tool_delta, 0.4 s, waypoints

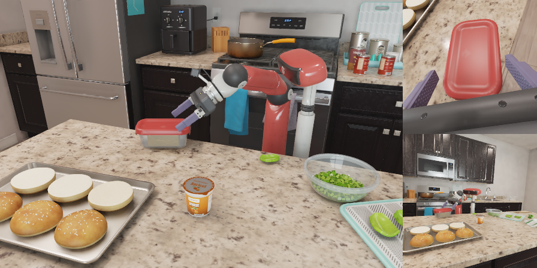R -75 371 936, -80 58 -14, -18 -1 98, 110. Camera 1369, 0 41 91, 100 0 0

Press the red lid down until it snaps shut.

R529506515502475498459
